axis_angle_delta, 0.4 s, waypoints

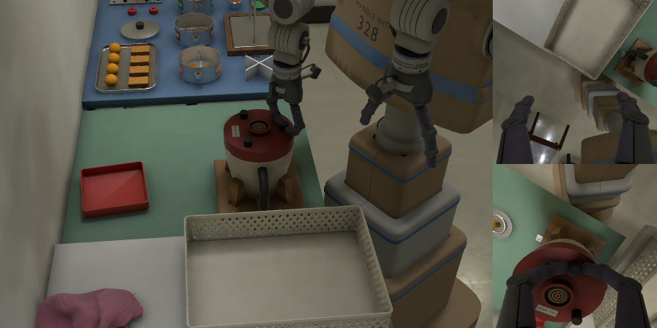R 284 -112 177, 0 0 -100, 14 99 0, 16, tips 0 -16 130, 0 17 131. L 332 224 381, 0 0 -100, 0 -100 0, 126, tips 0 75 146, 0 -74 147. Base. Camera 1102 774 1103, -47 -59 -65, -78 63 0

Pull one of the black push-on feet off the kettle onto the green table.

right position: 0.0 0.0 0.0; gripper: 0.0; thumb: 0.0 2.2 -1.6; index: 0.0 -3.6 -2.9
left position: 0.0 0.0 0.0
base: 0.0 0.0 0.0
